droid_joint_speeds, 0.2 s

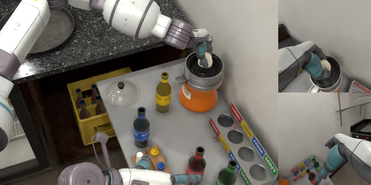R joints 104 33 -49 140 35 -110 120, 631 -10 416, 49 56 -66, 82 -56 13, 119, tips 21 -14 152, 30 130 154, 6 130 155. L joints -21 121 43 94 65 -66 118, 850 535 253, 35 -12 -93, -34 -94 0, 43, tips 22 -25 153, 30 -87 154, 6 -90 154. Torso joints 379. Camera 521 -435 1264, 5 63 -78, 100 -7 0

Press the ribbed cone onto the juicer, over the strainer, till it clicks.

[0.00, 0.00, 0.00, 0.00, 0.00, 0.00, 0.00, 0.00, 0.000, 0.000, 0.000, 0.000, 0.000, 0.000, 0.000, 0.000, 0.000, -0.06, 0.01, -0.03, 0.01, -0.09, 0.04, 0.07, 0.76, 0.000, 0.000, 0.000, 0.000, 0.000, 0.000, 0.000, 0.000, 0.000, 0.000]
